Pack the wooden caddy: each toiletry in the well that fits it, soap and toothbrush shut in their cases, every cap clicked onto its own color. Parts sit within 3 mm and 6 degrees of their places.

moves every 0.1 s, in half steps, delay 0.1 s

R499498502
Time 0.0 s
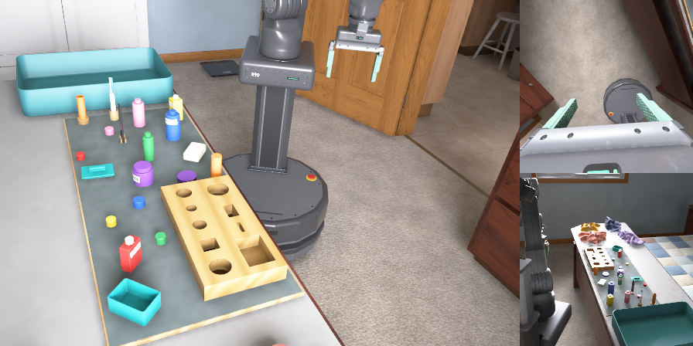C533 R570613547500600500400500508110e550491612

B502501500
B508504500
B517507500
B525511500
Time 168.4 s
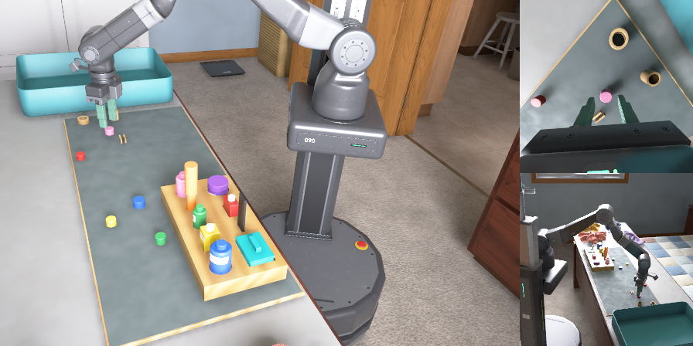C533 R403660547500600500525500597042e469538535

R502534497
R501528498
R503516500
hold
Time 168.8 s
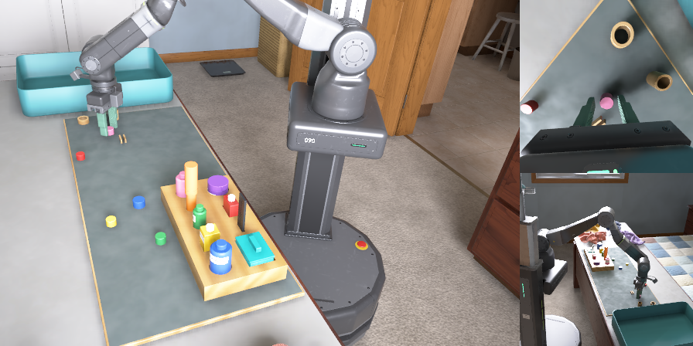C533 R403667546501600500525500597042e467542535

hold
R500498500500500500471
hold
hold
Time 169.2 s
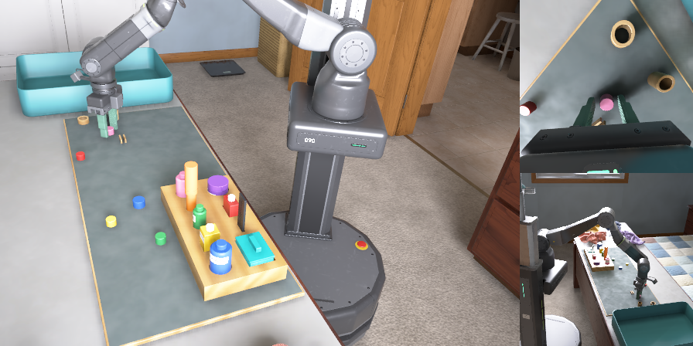C533 R403668546501600500525500597036e467543535

hold
hold
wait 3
R509478491
R518458481
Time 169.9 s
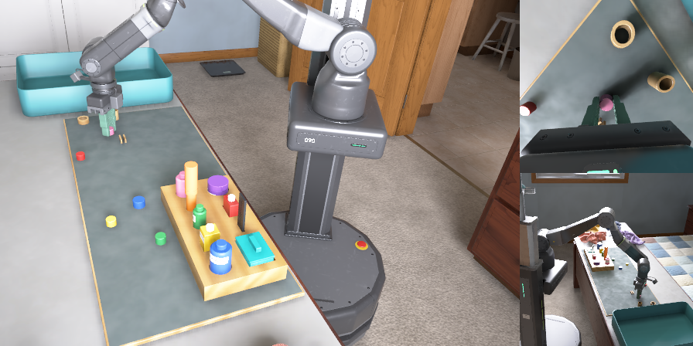C533 R403666546501600500525500597024e468541534

R536450459
R551454438
R561462425
R564470423500500500500
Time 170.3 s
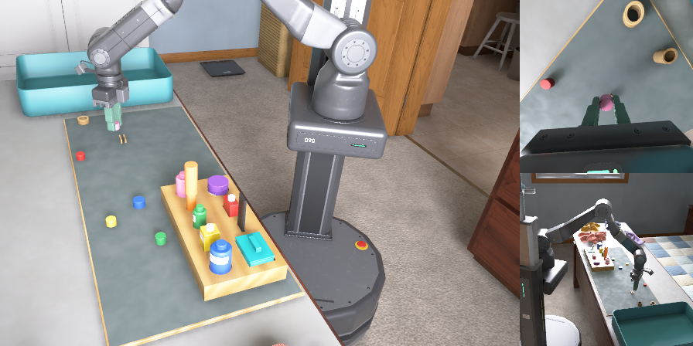C533 R413656534500600500525500597024e476529527

R564474423500500503500
R564474423500500503500
R564474423501500506500
R564474423501500508500
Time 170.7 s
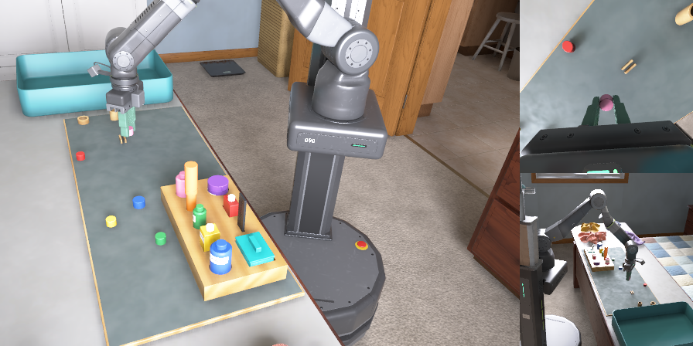C533 R426652519498600500525500597024e483521520

R564474423501500508500
R564474423501500508500
R564474423503500510500
R563474425503500510500
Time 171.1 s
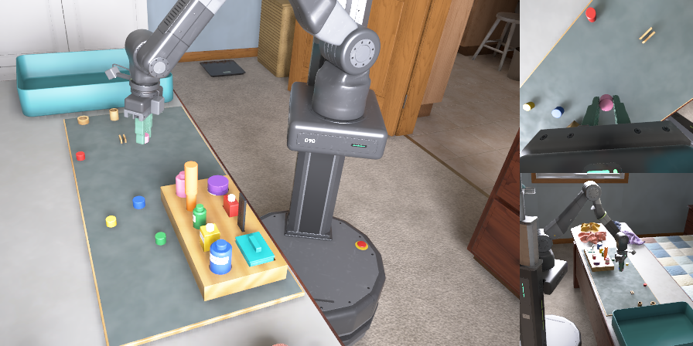C533 R441645500490599503525500597024e498511507

R562474424501500508500
R563476425501500508500
R564476423501500508500
R564476423501500508500
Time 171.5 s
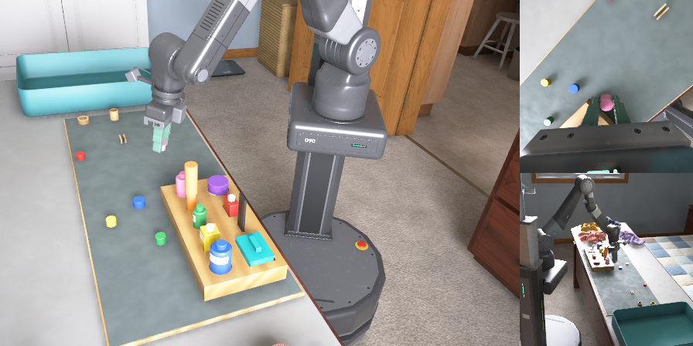C533 R455640483483598505525500597024e512505498

R563484425501500506500
R559496431499500504500
R542512451
R524522473
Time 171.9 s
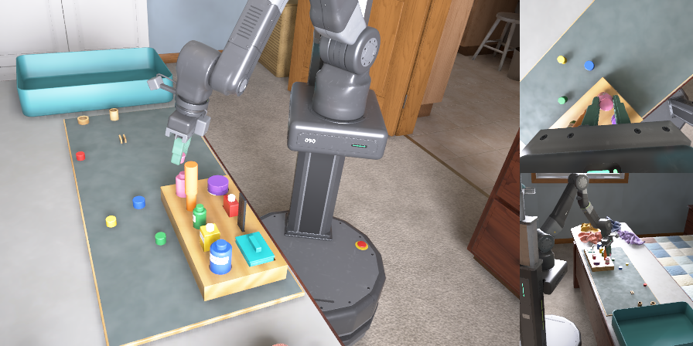C533 R467639468479598505525500597024e520504491

R510518490
hold
hold
hold
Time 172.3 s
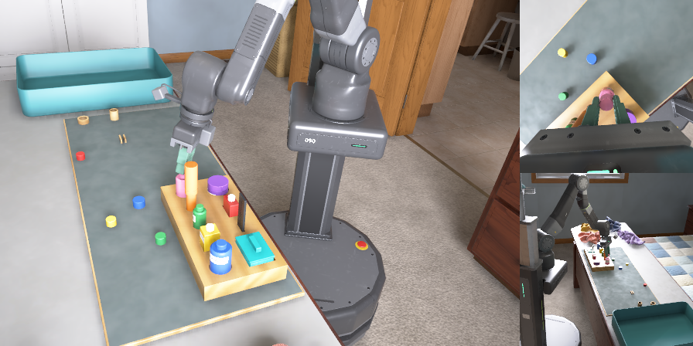C533 R468642467480598505525500597024e520506489

hold
hold
hold
R502498504
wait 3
R502498501
hold
hold
R503504500
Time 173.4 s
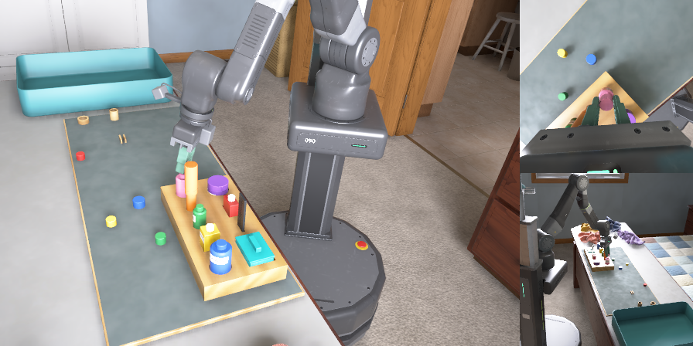C533 R468642467480598505525500597024e520506489

R506508499
R503510500503500500500
R502508501
R499504502500500500500
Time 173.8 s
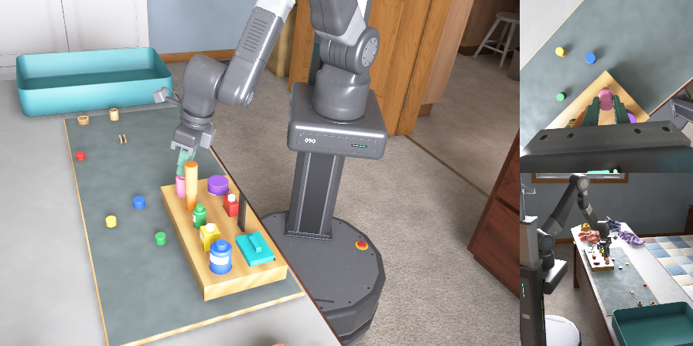C533 R468644467480598506525499597024e519507487

R498500503498500499500
R498500503495500489500
R500504503495500479500
R502504501494500474500
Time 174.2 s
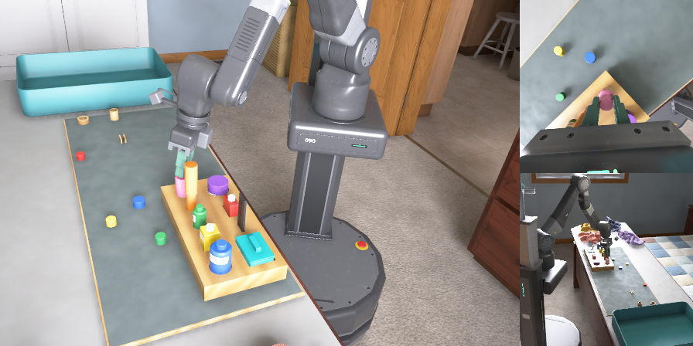C533 R467645467488599504525500597024e517508488

R503506500493500475500
R504510501494500484500
R504516501
R503518500
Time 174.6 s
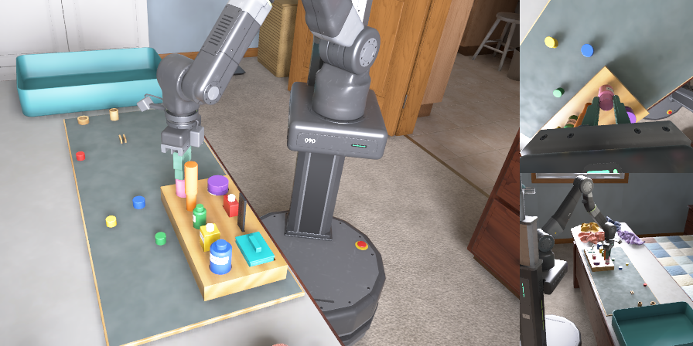C533 R467647467500600500525500597024e513510489

R502522501
R500524503
hold
R500512503
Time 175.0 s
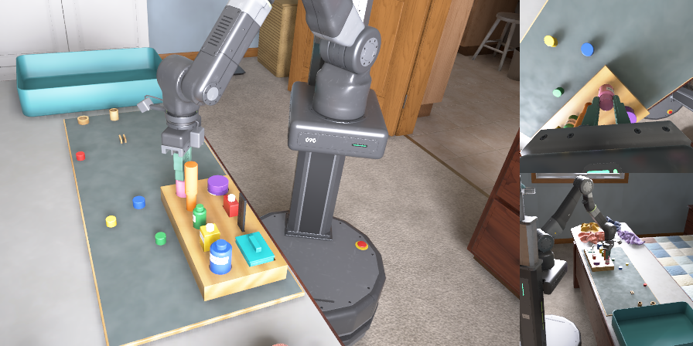C533 R468647467501600500525500597024e512510489

R502502501
R502500501
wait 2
R500500503502500501513
hold
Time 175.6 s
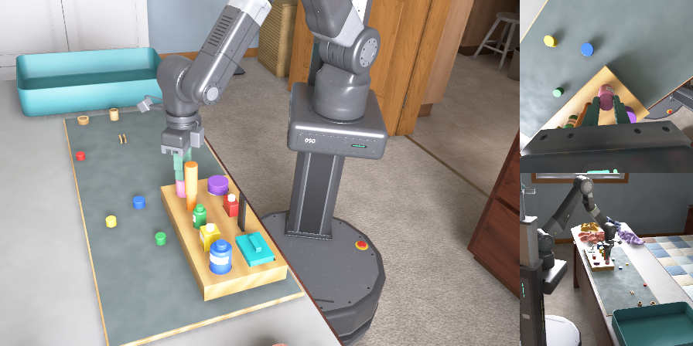C533 R468647467501600500525500597024e512510489

hold
hold
hold
hold
